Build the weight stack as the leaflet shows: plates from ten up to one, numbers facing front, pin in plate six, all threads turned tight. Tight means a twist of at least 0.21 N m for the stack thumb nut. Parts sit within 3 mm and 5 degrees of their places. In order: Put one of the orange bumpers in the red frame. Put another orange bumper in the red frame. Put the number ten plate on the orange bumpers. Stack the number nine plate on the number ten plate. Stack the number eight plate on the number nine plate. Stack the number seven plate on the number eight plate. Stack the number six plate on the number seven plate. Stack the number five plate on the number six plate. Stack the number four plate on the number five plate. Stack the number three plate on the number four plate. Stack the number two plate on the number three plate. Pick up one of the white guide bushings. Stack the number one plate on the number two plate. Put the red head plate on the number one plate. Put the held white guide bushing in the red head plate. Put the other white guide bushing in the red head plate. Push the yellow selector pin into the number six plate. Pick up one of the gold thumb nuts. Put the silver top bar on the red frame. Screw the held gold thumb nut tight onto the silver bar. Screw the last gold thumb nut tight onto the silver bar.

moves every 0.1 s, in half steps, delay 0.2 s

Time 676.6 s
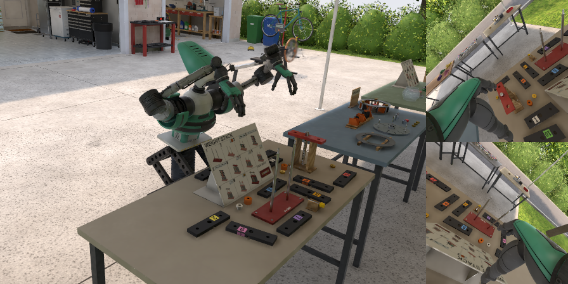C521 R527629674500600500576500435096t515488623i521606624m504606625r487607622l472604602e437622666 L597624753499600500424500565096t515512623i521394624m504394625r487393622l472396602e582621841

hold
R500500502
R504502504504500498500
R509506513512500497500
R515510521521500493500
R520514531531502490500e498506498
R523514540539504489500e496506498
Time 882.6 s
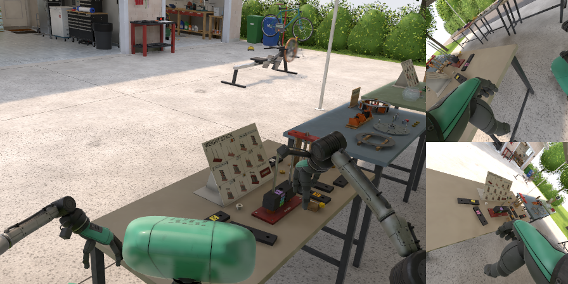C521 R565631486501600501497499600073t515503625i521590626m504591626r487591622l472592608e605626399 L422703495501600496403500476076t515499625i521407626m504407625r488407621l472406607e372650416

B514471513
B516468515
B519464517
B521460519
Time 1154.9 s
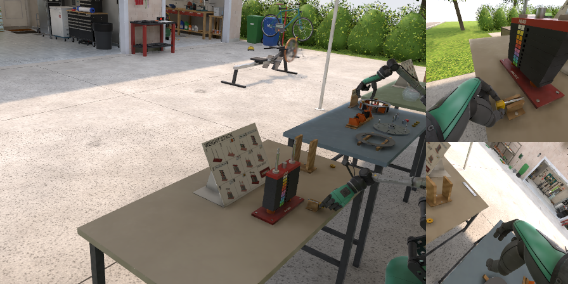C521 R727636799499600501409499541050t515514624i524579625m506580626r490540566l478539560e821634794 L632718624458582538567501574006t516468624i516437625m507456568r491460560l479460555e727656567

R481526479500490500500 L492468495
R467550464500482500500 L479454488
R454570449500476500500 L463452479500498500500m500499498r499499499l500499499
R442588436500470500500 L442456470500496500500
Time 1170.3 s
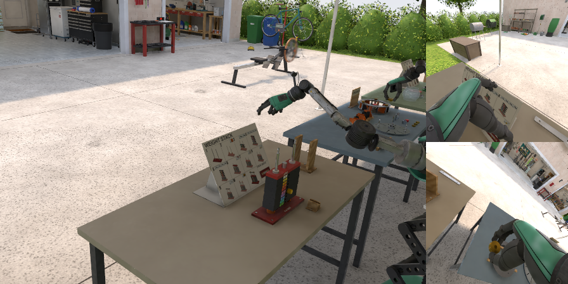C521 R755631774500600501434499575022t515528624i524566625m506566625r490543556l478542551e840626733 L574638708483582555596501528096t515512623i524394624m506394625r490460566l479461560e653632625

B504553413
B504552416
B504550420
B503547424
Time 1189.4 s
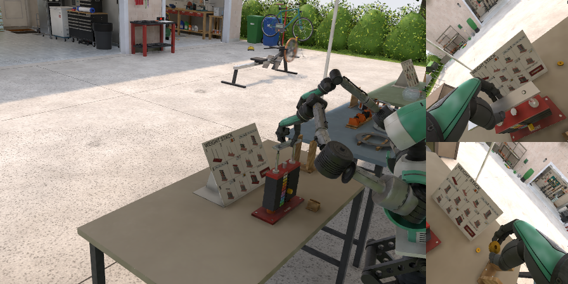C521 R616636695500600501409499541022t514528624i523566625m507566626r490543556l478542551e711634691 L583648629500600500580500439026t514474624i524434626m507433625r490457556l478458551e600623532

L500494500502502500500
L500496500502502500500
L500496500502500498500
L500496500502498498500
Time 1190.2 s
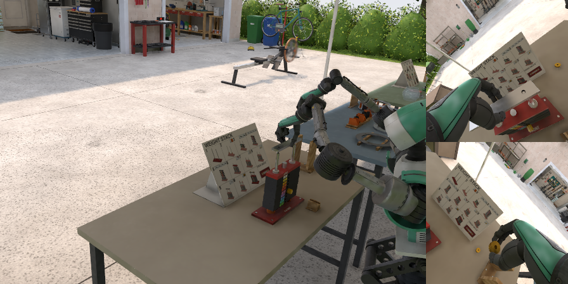C521 R616636695500600501409499541022t514528624i523566625m507566626r490543556l478542551e711634691 L583648630502600503579500438026t515474625i524434626m506434625r490457556l478458551e599624531

hold
hold
hold
L500504500
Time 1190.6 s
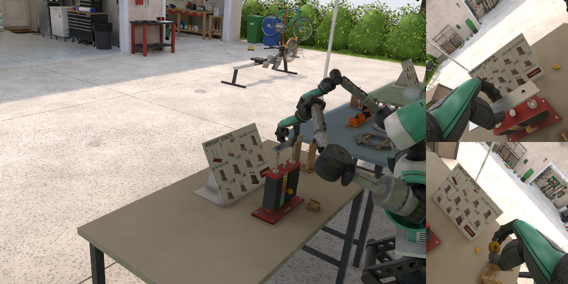C521 R616636695500600501409499541022t515528624i523566625m507566626r490543556l478542551e711634691 L583648629504600504579500439026t515474625i524434626m506433625r490457556l478458551e599625530

L500514500
L502520500
L502518500
hold
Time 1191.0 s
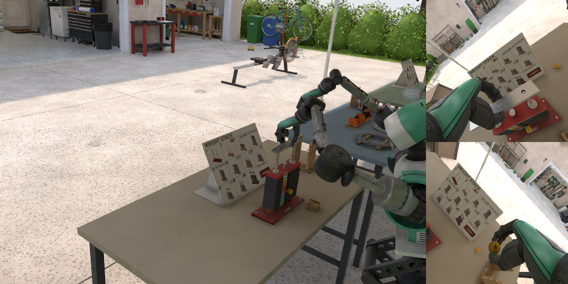C521 R617636695500600501409499541022t515528624i523566625m507566626r490543556l478542551e711633691 L582649629504600504579500439026t515474625i524434625m506433625r490457556l478458551e598625530

L500502500
hold
hold
L500502500t503480494i498510497m499510496
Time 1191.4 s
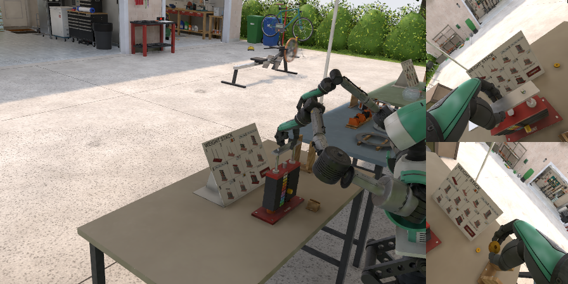C521 R617636695500600501409499541022t515528624i523566625m507566626r490543556l478542551e711633691 L583652629504600504579500439026t515474625i524434625m506434625r490457556l478458551e598627530

L500500500t499500500i500501500m500501500
Lt500501500i500499500m500499500
Lt500501500i500498500m500498500
Lt501501500i500498500m500498500
Lt501502500i500497500m500497500
Lt501507499i500492500m500492500r500502504l500502503
Lt500509499i500490499m500490500
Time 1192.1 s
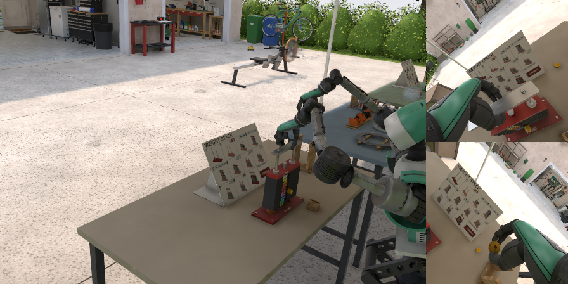C521 R617636695500600501409499541022t515528624i523566625m507566626r490543556l478542551e711634691 L583652629504600504579500439031t514478625i524431626m506431625r490457556l478458551e598627530

Lt500506500i500493500m500493500r500502507l501502506
Ll500500504
Lr500500503l501500503
R497498490500494500500 L500488498t500499500r500500502l500500502
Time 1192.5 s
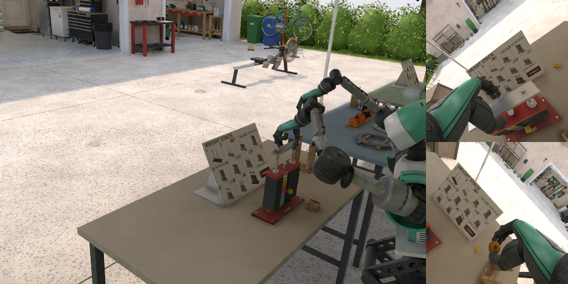C521 R617636695500600501409499541022t515528624i523566625m507566626r490543556l478542551e711634691 L583652629504600504579500439049t515486624i524422625m506422625r490459561l478460555e598627530

R490500475500486500500 L496472494r500500502
R479502452500470500500 L487460479l500500502
R469502430500456500500 L475458462500498500500r500500502
R456502409500442500500 L466464447
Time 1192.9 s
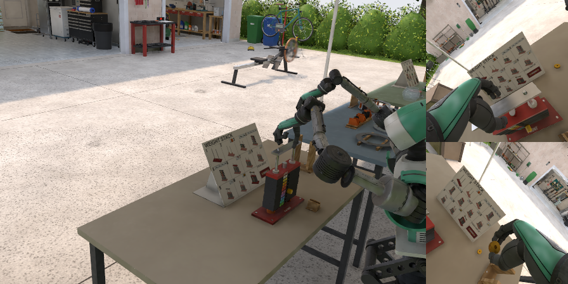C521 R615636692500600501406499535022t515528624i523566625m507566626r490543556l478542551e710633690 L582648629504600505579500439048t515485624i524422626m506422625r490459564l478460558e598626530

R450504392500434500500 L462474441500498500500l501501501e499492458
R448504386500430500500 L457480433498498502500
R448504386500428500500e435490483 L451480422498498502500
R448504386498428500500e425488477 L449480406498498502500
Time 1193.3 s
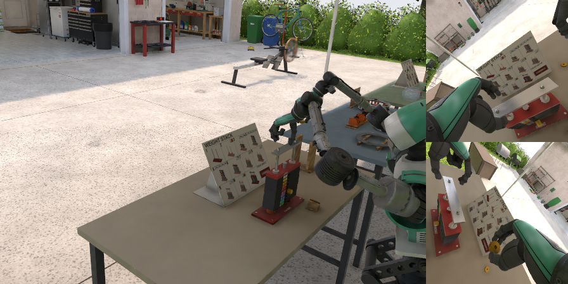C521 R606637673500600501400500494022t515528624i523566625m507566626r490543556l478542551e702633690 L575642618504600505580500440048t515485624i524422626m506422625r490459566l479461559e598625523

R448504386498428500500e418492470 L446478392498496502500
R450504392498432500500e414496464 L446476384496496502500
R455504403500440502500 L448476380496498502500
R467502425500454502500 L456478387496498502500
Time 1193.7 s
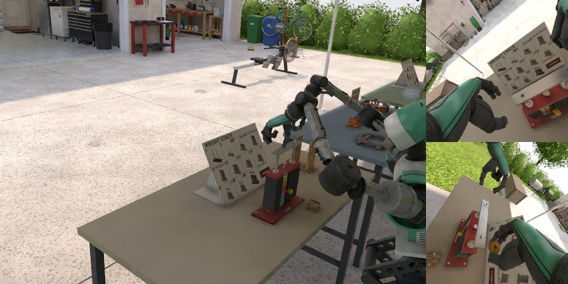C521 R594638647500600501419500441022t515528624i523566625m507566626r490543556l478542551e683631683 L563637596502600503581500442048t515485624i524422626m506422625r490459566l479461560e599626506

R477502450500468500500 L463478397
R490498475498482500500 L473482422e515504455
R497500490 L482488447498500502500
L490494471
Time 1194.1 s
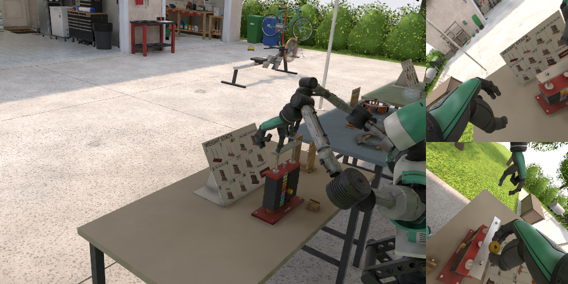C521 R589639635500600501436500423022t515528624i523566625m507566626r490543556l478542551e672631677 L555633575501600501582500443048t515485624i524422626m506422625r490459566l479461560e601629493

L497496488
hold
hold
hold
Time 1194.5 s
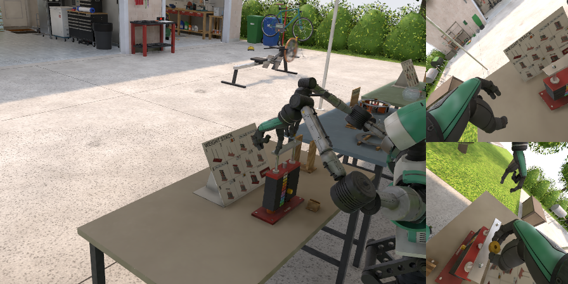C521 R589639635499600500437500423022t515528624i523566625m507566626r490543556l478542551e672631677 L553633571500600501582500442048t515485624i524422626m506422625r490459566l479461560e602629491

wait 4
R506504506t500511497i499494498m499495497
R513510515502500502500
R522516526
R526520532
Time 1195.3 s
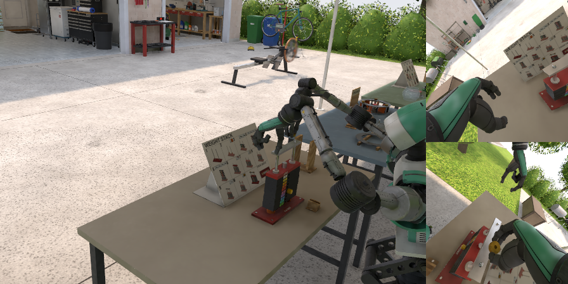C521 R589639636499600500437500423022t515528624i523566625m506565625r490543556l478542551e673631678 L553633571500600501582500443048t515485624i524422626m506422625r490459566l479461560e602629491

R524520530
R519514521502500500500
R509506509
hold
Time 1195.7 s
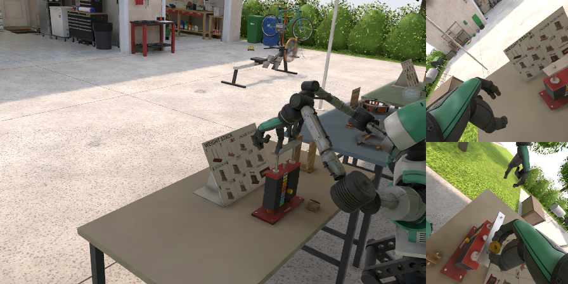C521 R594644642498600501436499423022t515528624i523566625m505565625r490543556l478542551e678634682 L553633571500600501582500443048t515485624i524422626m506422625r490459566l479461560e602629491

hold
hold
R502500500
R502502500
R500506500
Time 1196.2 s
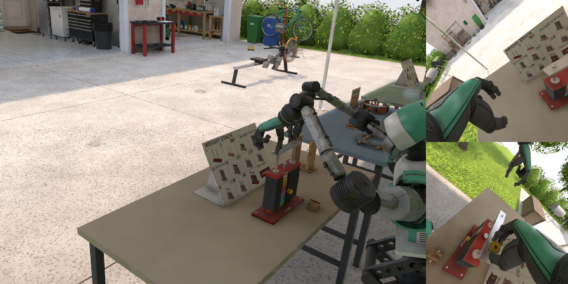C521 R595644642498600502436500423022t515528624i523566625m505565625r490543556l478542551e679635683 L553633571500600501582500443048t515485624i524422626m506422625r490459566l479461560e602629491

R500510500
R500512500
R500498500
hold
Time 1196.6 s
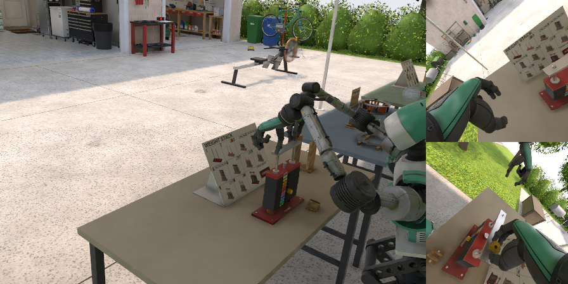C521 R595645642498600502436500423022t514528624i523565625m505565625r490543556l478542551e680636683 L553633571500600501582500443048t515485624i524422626m506422625r490459566l479461560e602629491

R500498500
hold
hold
hold
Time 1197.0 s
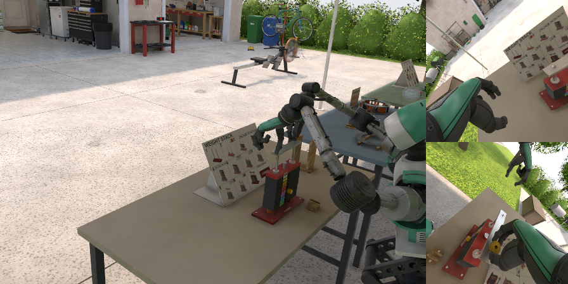C521 R595645642498600502436500423022t514528624i523565625m505565625r490543556l478542551e679636683 L553633571500600501582500443048t515485624i524422626m506422625r490459566l479461560e602629491

hold
R502500500
R504500500
R504504500
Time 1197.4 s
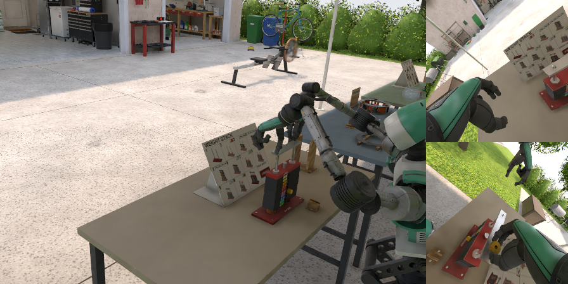C521 R595645643498600502436500423022t514528624i523565625m505565625r490543556l478542551e679636683 L553633571500600501582500443048t515485624i524422626m506422625r490459566l479461560e602629491

R504508500t502511497m501496499
R500498500
R500498500
hold
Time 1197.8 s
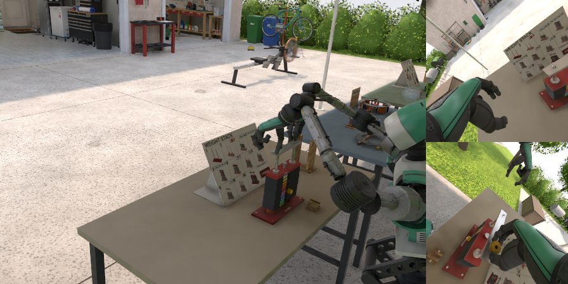C521 R595645643498600502436500423022t514528624i523566625m506566625r490543556l478542551e680636684 L553632571500600501582500443048t515485624i524422626m506422625r490459566l479461560e602629491

hold
hold
hold
hold
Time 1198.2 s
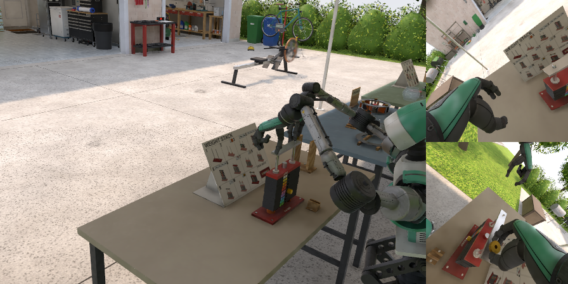C521 R595645643498600502436500423022t515528624i524566625m506566625r490543556l478542551e680636683 L553633571500600501582500443048t515485624i524422626m506422625r490459566l479461560e602629491

hold
R502500502
R502502502
R502508502
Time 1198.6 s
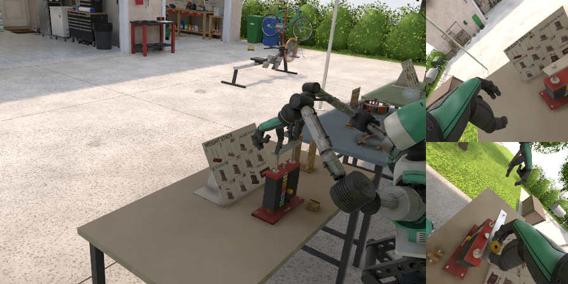C521 R595645643498600502436500423022t515529624i524566625m506566625r490543556l478542551e680636683 L553633571500600501582500443048t515485624i524422626m506422625r490459566l479461560e602629491

R500512502
R500498500
hold
R502490502
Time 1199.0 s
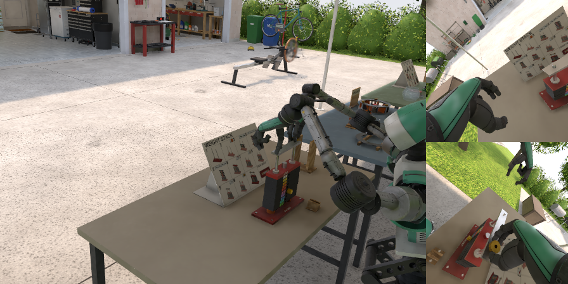C521 R595646643498600502437500423023t516529624i524567625m506566625r490543556l478542551e680637684 L553633571500600501582500443048t515485624i524422626m506422625r490459566l479461560e602629491

hold
Rt499509498i499491498m500494498
hold
hold
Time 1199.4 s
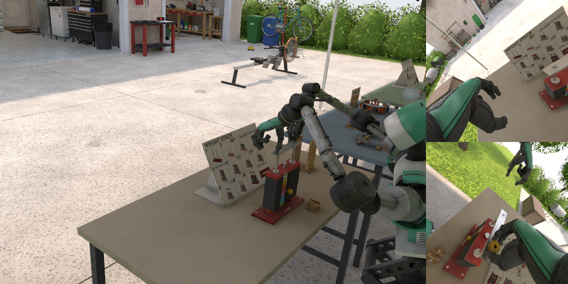C521 R595645643498600502436500423023t516529624i524567625m506566625r490543556l478542551e680636684 L553632571500600501582500443048t515485624i524422626m506422625r490459566l479461560e602629491

R500498500
R500498496
R500502496t501510497i499493498
R500508498
